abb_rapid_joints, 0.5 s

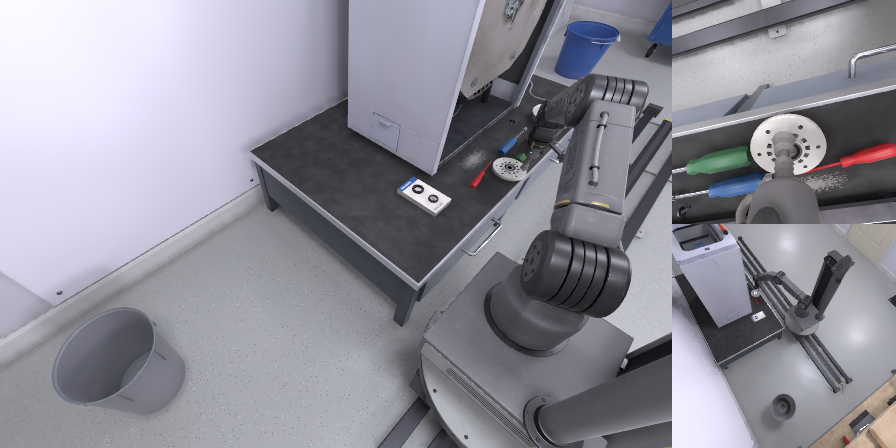R joints 67 62 1 68 -1 51 -66, 297 -552 365, 0 0 -100, 0 100 0, 40. Torso joints 42. Base. Camera 116 459 1101, 47 -43 -77, -69 -72 -2
MoveAbsJ [67.0,61.6,0.5,67.8,-0.7,50.7,-66.3], vmax, fine, tool0;
g_MoveTo 40.0;
Set_torso [42.4];
Set_base [0.0,0.0,0.0];

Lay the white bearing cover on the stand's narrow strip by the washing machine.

MoveAbsJ [67.0,52.0,0.6,68.9,-0.7,59.3,-66.4], vmax, fine, tool0;
